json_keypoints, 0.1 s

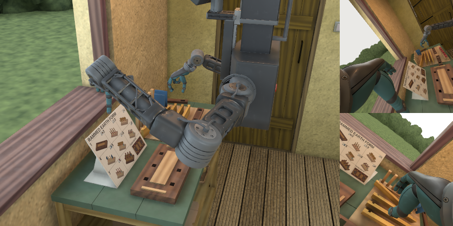R 419 -421 306, 0 0 -100, 100 0 0, 48, tips 15 15 124, 24 78 125, 6 78 125, -10 40 66. L 470 328 578, 13 -23 -97, -48 84 -26, 96, tips 15 12 123, 21 -106 124, 4 -106 125, -13 -107 122. Base. Camera -53 1332 1104, 25 -85 -46, -96 -28 0
{"right": {"points": [419.7, -421.0, 425.9, 385.0, -421.1, 306.0, 453.1, -421.1, 305.7], "thumb": [14.9, 15.1, 124.4], "index": [23.6, 78.3, 125.3], "middle": [6.0, 78.2, 125.2], "ring": [-10.0, 40.3, 66.3]}, "left": {"points": [453.7, 355.4, 694.0, 441.8, 376.9, 563.0, 497.5, 279.8, 593.4], "thumb": [15.1, 12.0, 123.1], "index": [21.1, -105.7, 124.2], "middle": [4.0, -106.3, 125.3], "ring": [-12.5, -106.8, 121.6]}, "base": [0.0, 0.0, 0.000]}

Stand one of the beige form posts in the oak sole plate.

{"right": {"points": [472.2, -409.1, 421.9, 438.0, -409.1, 301.8, 506.4, -409.1, 301.9], "thumb": [15.1, 15.0, 124.4], "index": [23.6, 78.4, 125.2], "middle": [6.0, 79.2, 125.5], "ring": [-9.9, 40.3, 67.0]}, "left": {"points": [453.7, 355.6, 694.1, 441.7, 376.9, 563.1, 497.4, 279.9, 593.5]}, "base": [-0.1, 0.0, 0.000]}
